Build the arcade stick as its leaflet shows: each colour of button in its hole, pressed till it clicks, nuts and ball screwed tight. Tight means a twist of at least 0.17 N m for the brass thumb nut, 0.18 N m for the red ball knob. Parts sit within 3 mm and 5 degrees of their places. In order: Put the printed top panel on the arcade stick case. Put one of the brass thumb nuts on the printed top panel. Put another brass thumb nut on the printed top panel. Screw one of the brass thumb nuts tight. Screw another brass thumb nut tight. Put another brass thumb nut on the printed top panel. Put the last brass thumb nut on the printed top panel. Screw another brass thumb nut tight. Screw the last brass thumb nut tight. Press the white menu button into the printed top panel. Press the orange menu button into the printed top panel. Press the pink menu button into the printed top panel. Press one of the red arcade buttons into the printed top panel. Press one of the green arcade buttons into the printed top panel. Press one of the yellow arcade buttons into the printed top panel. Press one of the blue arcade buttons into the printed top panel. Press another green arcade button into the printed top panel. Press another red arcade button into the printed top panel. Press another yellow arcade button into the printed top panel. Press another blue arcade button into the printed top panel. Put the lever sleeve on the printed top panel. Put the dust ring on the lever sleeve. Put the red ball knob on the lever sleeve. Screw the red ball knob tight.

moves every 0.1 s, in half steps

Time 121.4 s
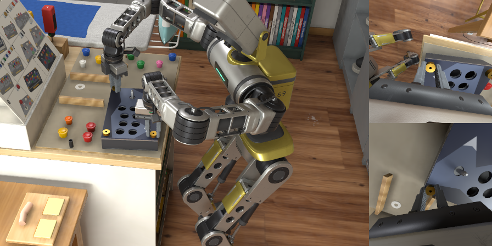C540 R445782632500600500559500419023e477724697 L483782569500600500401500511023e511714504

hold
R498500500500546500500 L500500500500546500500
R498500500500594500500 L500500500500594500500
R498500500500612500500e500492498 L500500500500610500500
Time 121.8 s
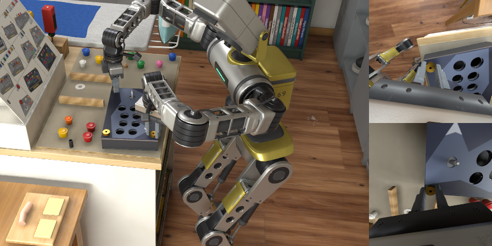C540 R445783632500600500518500402023e477724697 L483782569500600500415500553023e511716504

R498500500500612500500 L500500500500612500500
R498500500500612500500 L500500500500612500500
R498500500500614500500 L500500500500612500500
R498500500500614500500e502494500 L500500500500612500500e498508500
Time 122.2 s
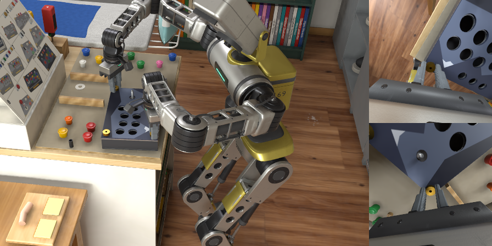C540 R445783632500600500438500421023e477723696 L483783569500600500484500599023e510720503

R498500500500612502500 L500500500500612500500
R498500502500612502500 L500500500500612500500
R500500502500612500500 L500500500500612500500
R500500500500612500500e502492500 L500500500500612500500
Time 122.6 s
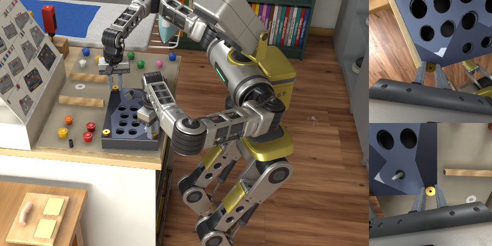C540 R445783632500600500400500494023e477723696 L483783569500600500563500577023e510722502

R500500500500612500500 L500500500500612500500
R500500500500612500500 L500500500500612500500e500506496
R500500502500612500500 L500500500500612500500
R500500502500612500500 L500500500500612500500
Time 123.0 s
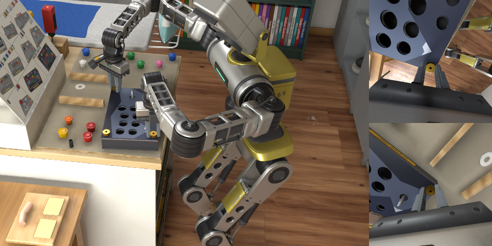C540 R445783632500600500429500571023e477721696 L483783569500600500600500504023e510724502

R500500500500612500500e502492500 L500500500500610500500
R500500500500612500500 L500500500500610500500
R500500500500612500500 L500500498500612500500
R500500500500612500500 L500500500500612500500
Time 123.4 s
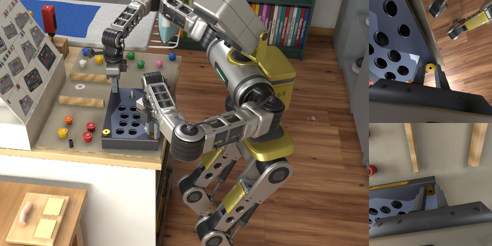C540 R445783632500600500506500600023e478720696 L483783569500600500569500428023e509727502

R500500500500612500500e500492498 L500500500500612500500e502502496
R500500500500612500500 L500500500500612500500
R500500500500610500500 L500500500500612500500
R500500500500610500500e500494498 L500500500500612500500
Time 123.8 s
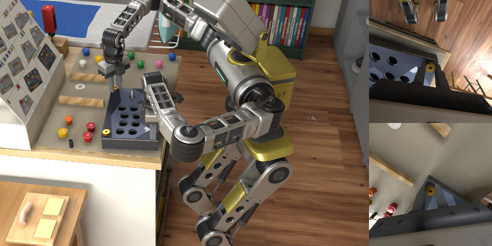C540 R445783632500600500579500562023e478719696 L483783569500600500492500400023e509728502

R500500500500612500500 L500500500500612500500
R500500500500612500500 L500500500500612500500
R500500500500604500500e502488498 L500500500500604500500
R500500500500566500500 L500500500500564500500
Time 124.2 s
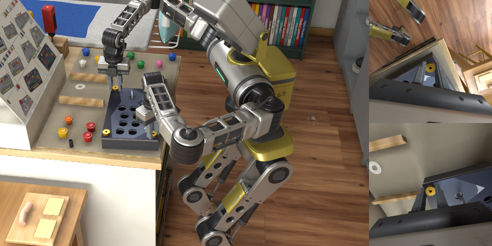C540 R445783632500600500599500489023e478717695 L483783569500600500424500435023e509730502

R500500500500524500510 L500500500500524500508
R500500500500504500508
hold
hold
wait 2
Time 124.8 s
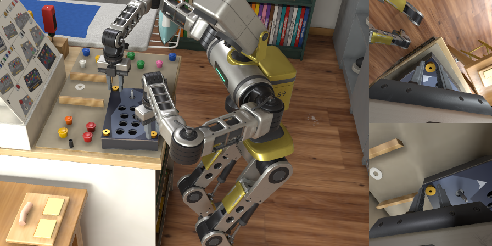C540 R445783632500600500599500484031e478717695 L483783569500600500421500438031e509730502

R500500500500452500500 L500500500500452500500
R500500500500404500500 L500500500500404500500e502492496
R500500500500388500500 L500500500500388500500
R500500500500388500500 L500500500500388500500
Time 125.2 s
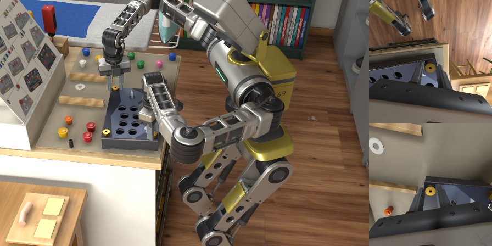C540 R445783632500600500592500540031e478718696 L483783569500600500467500406031e509729502

R500502500500386500500 L500500500500386500500
R498500500500386500500e500502500 L500500500500386500500e502488498
R500500500500388500500 L500500500500386500500
R500500500500388500500 L500500500500388500500
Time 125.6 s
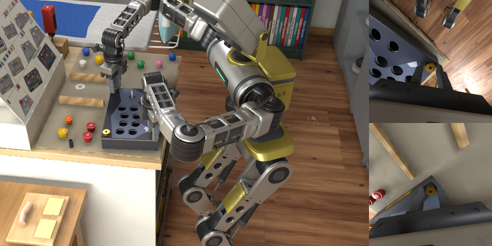C540 R445783632500600500530500595031e478720696 L483783569500600500550499413031e509727502

R500500500500386500500 L500500500502388500500
R500500500500386500500e500500500 L500500500500386500500
R500500500500388500500 L500500500500386500500
R500500500500388500500 L500500500500388500500e502486500
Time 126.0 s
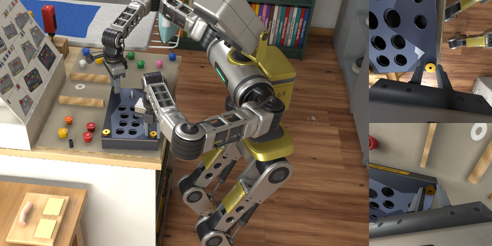C540 R445783632500600500448500585031e477720696 L483783569500600500598500481031e509726502

R500500500500386500500 L500500500500388500500
R500500500500386500500 L500498500500386500500
R500500500500388500500 L500500500500386500500
R500500500500388500500e502500502 L500500500500388500500
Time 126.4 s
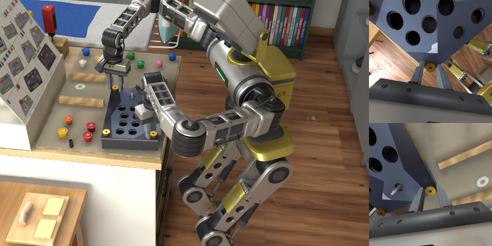C540 R445783632500600500404500527031e477722696 L483783569500600500585500553031e510723502

R500500500500386500500 L500500500500388500500e502484502
R500500500500386500500 L500500500500386500500
R500500500500386500500 L500500500500386500500
R500500500500388500500 L500500500500388500500
